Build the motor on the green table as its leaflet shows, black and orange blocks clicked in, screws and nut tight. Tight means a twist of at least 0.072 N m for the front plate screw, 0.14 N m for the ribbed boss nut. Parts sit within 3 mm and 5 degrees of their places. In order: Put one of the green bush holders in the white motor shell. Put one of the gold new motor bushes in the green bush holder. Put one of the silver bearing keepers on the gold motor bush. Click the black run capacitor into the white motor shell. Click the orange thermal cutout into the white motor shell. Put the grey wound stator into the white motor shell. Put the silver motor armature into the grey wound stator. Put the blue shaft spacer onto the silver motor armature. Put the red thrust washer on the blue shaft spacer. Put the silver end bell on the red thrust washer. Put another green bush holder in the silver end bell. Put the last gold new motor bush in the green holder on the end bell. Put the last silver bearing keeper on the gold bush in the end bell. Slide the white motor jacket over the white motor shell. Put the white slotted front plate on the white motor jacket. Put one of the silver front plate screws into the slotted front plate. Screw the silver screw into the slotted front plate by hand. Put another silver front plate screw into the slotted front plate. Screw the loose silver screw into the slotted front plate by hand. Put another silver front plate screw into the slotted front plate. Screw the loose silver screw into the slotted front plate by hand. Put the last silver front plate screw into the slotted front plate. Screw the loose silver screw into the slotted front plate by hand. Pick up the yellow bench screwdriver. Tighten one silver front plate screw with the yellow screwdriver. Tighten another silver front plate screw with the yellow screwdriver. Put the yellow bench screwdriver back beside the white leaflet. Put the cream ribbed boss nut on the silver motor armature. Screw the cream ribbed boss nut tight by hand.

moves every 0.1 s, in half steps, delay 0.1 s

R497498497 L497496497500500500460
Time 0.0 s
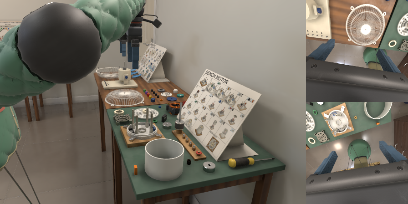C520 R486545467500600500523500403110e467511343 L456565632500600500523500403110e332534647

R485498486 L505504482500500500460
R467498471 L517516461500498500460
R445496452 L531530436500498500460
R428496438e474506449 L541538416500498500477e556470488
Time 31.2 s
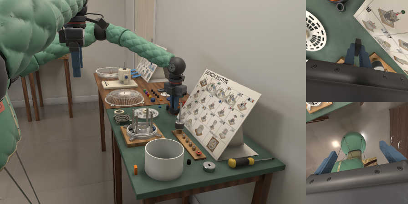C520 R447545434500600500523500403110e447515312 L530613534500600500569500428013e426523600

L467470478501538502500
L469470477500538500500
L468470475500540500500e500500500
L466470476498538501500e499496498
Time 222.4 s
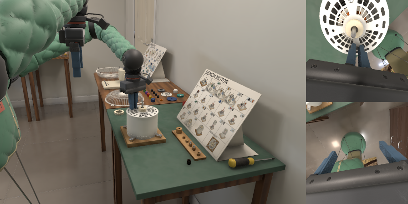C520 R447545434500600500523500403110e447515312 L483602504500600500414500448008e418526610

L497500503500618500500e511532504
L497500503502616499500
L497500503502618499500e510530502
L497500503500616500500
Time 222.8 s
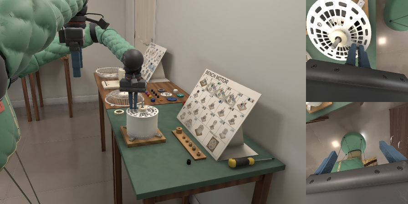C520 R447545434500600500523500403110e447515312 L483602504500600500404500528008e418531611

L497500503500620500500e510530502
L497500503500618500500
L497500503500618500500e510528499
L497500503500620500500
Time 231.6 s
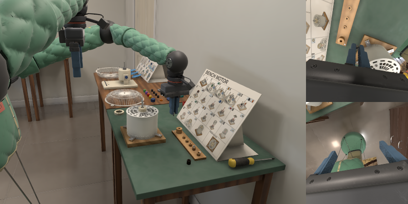C520 R447545434500600500523500403110e447515312 L525599490500600500413500451008e439523582

L461480526500460500500
L463482527498460501500e480484520
L463484527498460501500
L461486529500458500500
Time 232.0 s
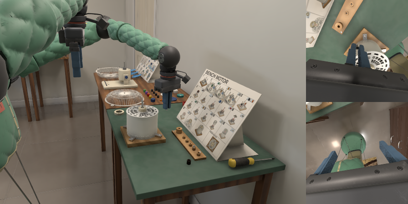C520 R447545434500600500523500403110e447515312 L518596495500600499431500428008e432518588

L461490529500460500500
L460490530500460500500
L458494528501460502500e480490520
L460496530501460502500e479486518
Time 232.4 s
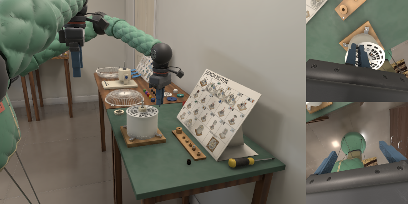C520 R447545434500600500523500403110e447515312 L510595501500600500454500411008e426514595

L461496529500460500500e477488520
L460498527498460501500e476492521
L464496526500462500500
L469496522500470500500
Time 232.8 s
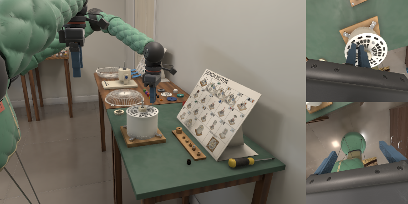C520 R447545434500600500523500403110e447515312 L502595506500600500482500402008e420510599

L478496517500480500500
L485498510500488500500
L493498504500494500500
hold
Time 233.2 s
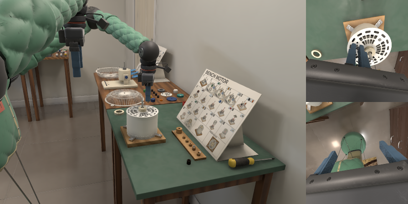C520 R447545434500600500523500403110e447515312 L499594509500600500495500400008e417509601

L498498501
hold
L497500503
L497514500
L497528500
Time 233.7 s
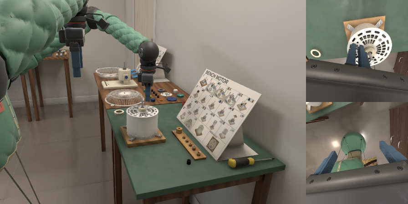C520 R447545434500600500523500403110e447515312 L499595509500600500495500400008e417510602

L497530500
L497522500
L497514500e513510494
L498510501e512508492
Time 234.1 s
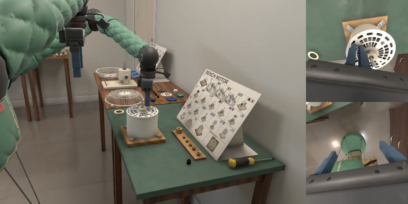C520 R447545434500600500523500403110e447515312 L499601509500600500495500400008e419512602

L498504501
hold
hold
hold
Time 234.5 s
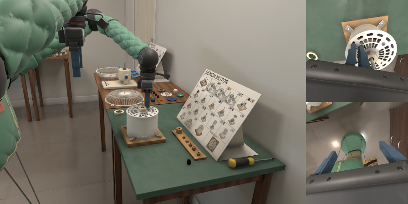C520 R447545434500600500523500403110e447515312 L499602509500600500495500400008e419512601

L498502501500542500500
L498502501500584500500e514536509
L498502501500606500500
L498502501499608498500e514540509
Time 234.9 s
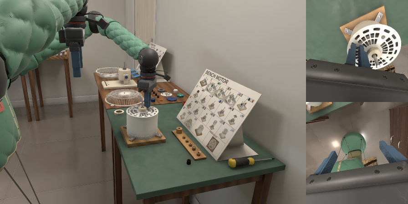C520 R447545434500600500523500403110e447515312 L499602509500600500451500413008e420517603

L498502501499608498500
L498502501500608500500e512534505
L497502503500608500500
L498502501500608500500e511534506
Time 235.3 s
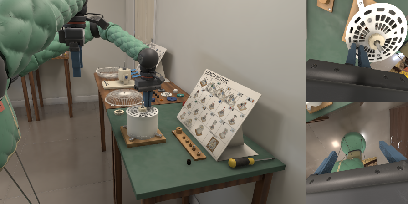C520 R447545434500600500523500403110e447515312 L499602509500600500404500472008e421523606

L497502503500606500500
L498502501500606500500e511532504
L498502501500608500500
L498502501500608500500e511530501
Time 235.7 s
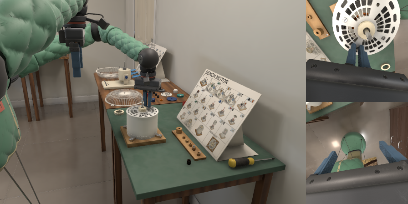C520 R447545434500600500523500403110e447515312 L499602509500600500411500546008e422528607

L498502501499608498500
L498502501499608498500e508530503
L497500503500608500500
L498500501500610500500e510530502
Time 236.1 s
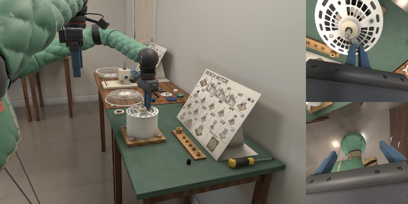C520 R447545434500600500523500403110e447515312 L499602509500600500466500594008e422533608

L498500501500610500500
L498500501500606500500e508526501
L498500501500606500500
L498500501499600498500e509522498
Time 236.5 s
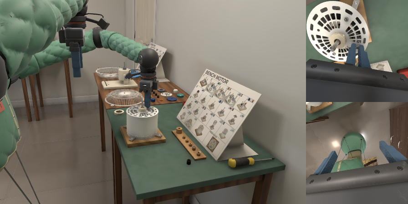C520 R447545434500600500523500403110e447515312 L499602509500600500541500591008e423537609

L498500501499566498500
L497500503500526500500
L497500503500506500500
hold
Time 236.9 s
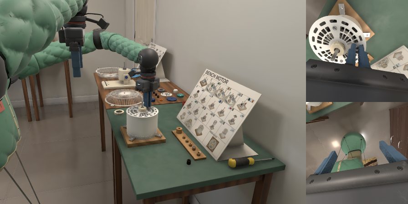C520 R447545434500600500523500403110e447515312 L499602509500600500566500575008e423538610

L498500501500500500510
L498500501500500500506
hold
hold
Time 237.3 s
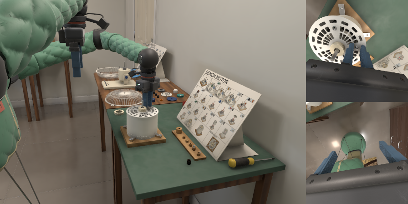C520 R447545434500600500523500403110e447515312 L499602509500600500566500575014e423538610

L497498503500492500500
L497496503500454500500
L497496503500412500500e505492493
L498496501500390500500
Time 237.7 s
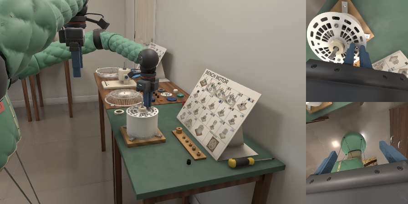C520 R447545434500600500523500403110e447515312 L499602509500600500540500592014e423537610

L497496500500384500500e503484492
L497498500500384500500e504480489
L498498501500384500500
L498496501500384500500e502480490
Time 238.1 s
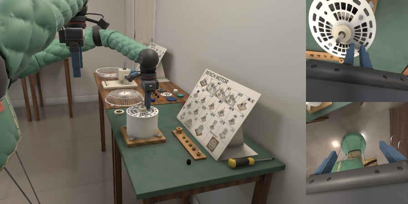C520 R447545434500600500523500403110e447515312 L499602509500600500460500591014e422532608

L497498503500386500500
L496496501500384500500e504480489
L496498501500384500500
L498496501500386500500e504478486
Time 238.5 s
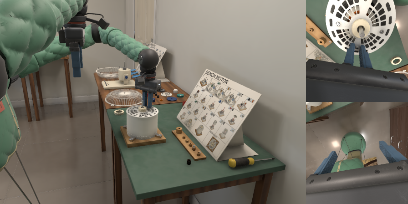C520 R447545434500600500523500403110e447515312 L499602509500600500406500533014e421527607

L498498501500384500500
L498496501500386500500e504480486
L497498503500384500500e504478486
L497496503500384500500
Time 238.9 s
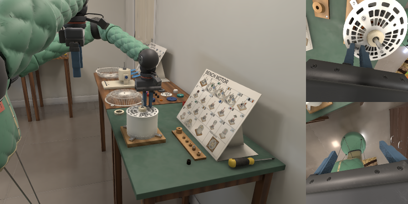C520 R447545434500600500523500403110e447515312 L499602509500600500412500453014e420521605

L497498500500388500500e504476483
L497498500500388500500
L497496500500384500500e503470479
L498496501500386500500
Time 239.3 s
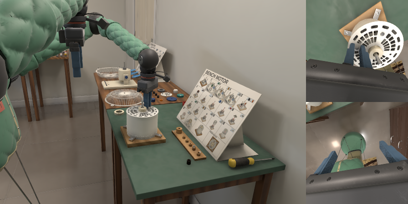C520 R447545434500600500523500403110e447515312 L499602509500600500474500404014e420515602

L498496501500384500500e503472479
L498496501499384498500e502468477
L497496503499386498500
L497496503500384500500e502468475
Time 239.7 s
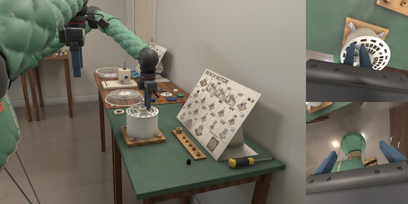C520 R447545434500600500523500403110e447515312 L499602509500600500554500416014e418507599

L497498503500386500500e504464468
L497496500500386500500
L497496500500384500500e503462463
L498496501500386500500
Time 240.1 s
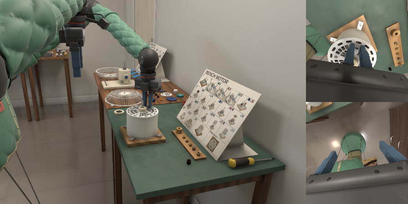C520 R447545434500600500523500403110e447515312 L499602509500600500598500482014e417498593

L498496501500394500500e503462460
L497496503499432498500
L497496503499474498500
L497498503
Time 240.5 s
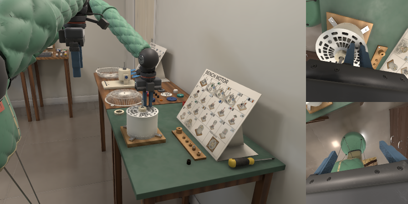C520 R447545434500600500523500403110e447515312 L499602509500600500595500532014e415491588

L498500501500500500486
hold
hold
L498496501
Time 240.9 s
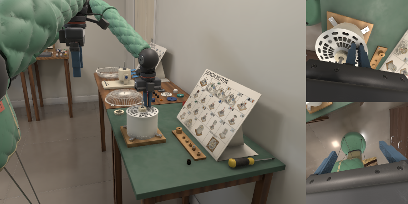C520 R447545434500600500523500403110e447515312 L499602509500600500595500532008e416491588

L498496501500508500500
L498496501500546500500
L498496501500590500500e517548528
L498496501499614498500
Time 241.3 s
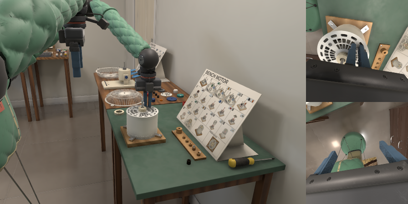C520 R447545434500600500523500403110e447515312 L499602509500600500600500501008e416496591

L498496501499614498500e518554527
L498496501499616498500
L498496501500616500500e517552522
L498496501500616500500
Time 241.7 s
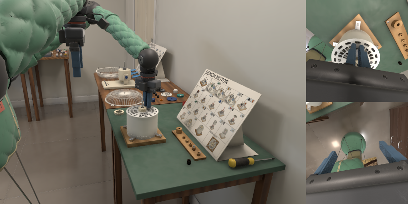C520 R447545434500600500523500403110e447515312 L499602509500600500569500427008e418505598

L498496501500618500500e516548518
L498496501499618498500
L498496501500616500500e515544514
L498496501500616500500e513542512
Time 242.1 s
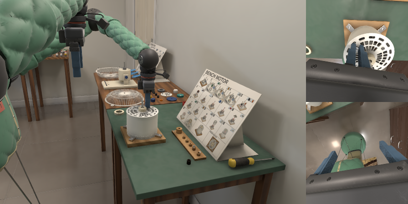C520 R447545434500600500523500403110e447515312 L499602509500600500491500400008e419514602

L498496501500614500500e514540509
L498498501499616498500e514542509
L498498501499616498500
L498498501500618500500e512538508
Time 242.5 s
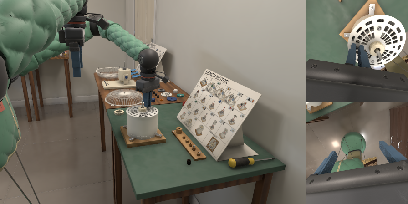C520 R447545434500600500523500403110e447515312 L499602509500600499421500439008e420521605

L497498503502616499500
L498498501500616497500e511534504
L498498501500616500500
L498498501500618500500e511532504
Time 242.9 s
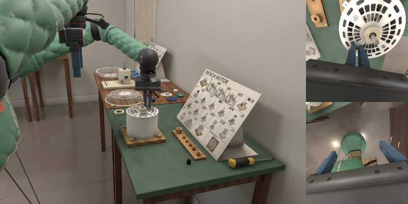C520 R447545434500600500523500403110e447515312 L499602509500600500401500517008e421527607

L498498501500616500500
L498498501499614498500e510528502
L498498501499618498500
L498498501499616498500e508526501
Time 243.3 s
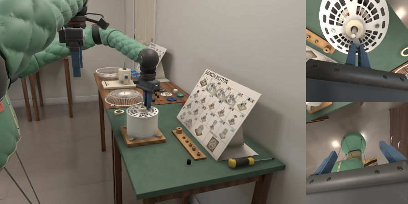C520 R447545434500600500523500403110e447515312 L499602509500600500447500585008e422532608

L498498501500616500500
L498498501502616499500e510528499
L498498501499614498500e508528501
L498498501499614498500
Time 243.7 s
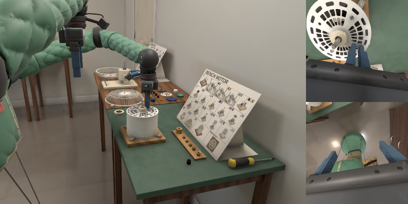C520 R447545434500600500523500403110e447515312 L499602509500600500526500596008e423537609

L498498501499610498500e508526501
L498498501500570500500
L498498501500526500500
hold
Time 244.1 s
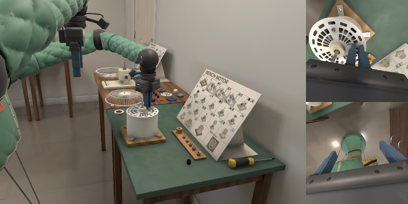C520 R447545434500600500523500403110e447515312 L499602509500600500571500570008e423539610

hold
L498498501500500500510
L498498501500500500506
hold
L498498501499498498500
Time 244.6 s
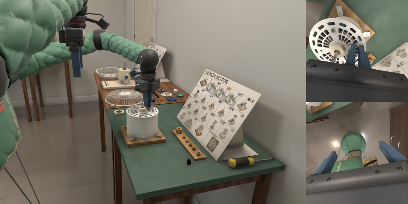C520 R447545434500600500523500403110e447515312 L499602509500600500572500570018e423539610

L497498500499490498500
L496498501500452500500
L496498501500412500500e503488492
L497498503500390500500
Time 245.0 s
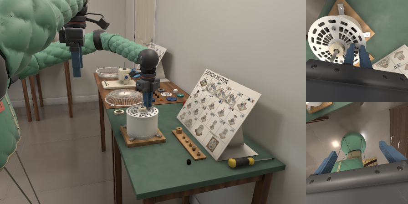C520 R447545434500600500523500403110e447515312 L499602509500600500555500584014e423538610

L497498503500384500500e502484493
L498496501500384500500
L497498500500384500500e505484490
L497498500500382500500e504480489
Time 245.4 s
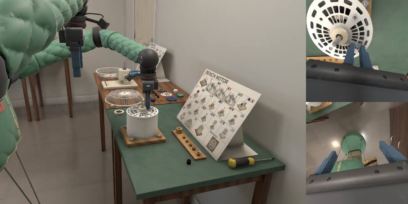C520 R447545434500600500523500403110e447515312 L499602509500600500476500597014e422534609

L497498500500382500500
L497496500500384500500e504482489
L498498501500384500500
L498498501500384500500e502480490
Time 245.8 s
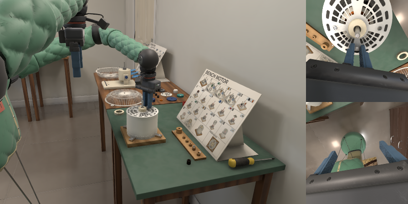C520 R447545434500600500523500403110e447515312 L499602509500600500412500547014e422528607

L497498503500382500500e502478487
L497498503500384500500e502476487
L498498501499386498500
L498498501499384498500e504478486
